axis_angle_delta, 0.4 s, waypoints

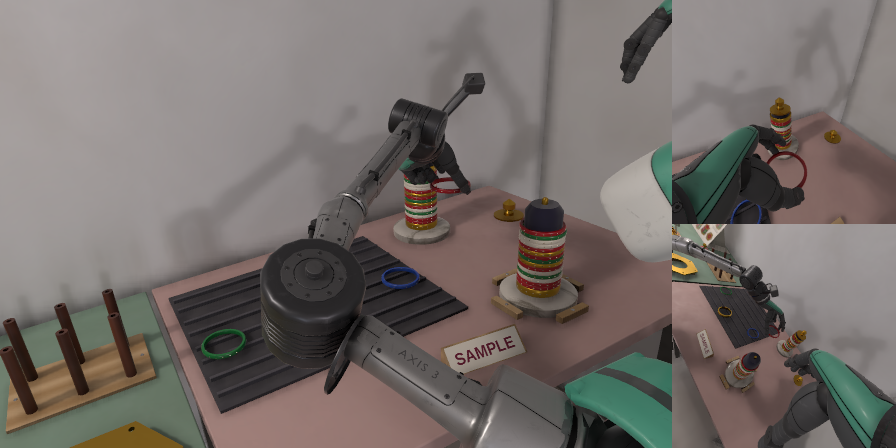R 420 -198 365, 0 -1 -100, 87 50 -1, 96, tips 15 -12 123, 21 106 124, 4 106 125, -13 107 122, -28 104 102. L 657 -4 191, 2 -57 -82, -99 8 -8, 65, tips 19 -14 126, 23 -97 125, 2 -90 125, -10 -40 66, -21 -39 59. Base. Camera -43 504 507, 84 -35 -41, -41 -91 -9

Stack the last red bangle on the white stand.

right position: 0.0 0.0 0.0
left position: -13.8 -7.7 1.9; rotation: 0.00 0.03 -1.00 16.5; gripper: 5.0; thumb: 0.0 -0.7 -0.1; index: 0.0 -0.1 0.0; middle: 0.1 0.7 -0.1; ring: 0.0 -0.1 0.0; little: 0.0 0.0 0.0
